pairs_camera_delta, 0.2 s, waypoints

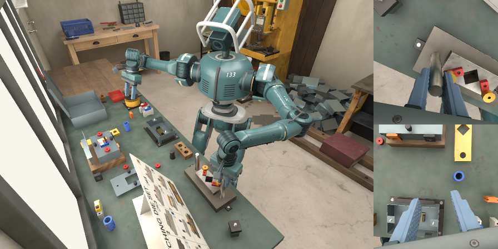R -304 -156 1090, -18 90 39, -75 -38 54, 44. L 143 221 786, 4 79 62, -75 -39 54, 19. Base. Camera 788, -3 -79 -61

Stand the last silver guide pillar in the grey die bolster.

R: position x=+0 y=+0 z=+0 | L: position x=+0 y=+9 z=+7 rotation rx=+0.0 ry=+0.0 rz=+0.1 grip=-19 | base forward=+0 left=+0 turn_left=+0.0
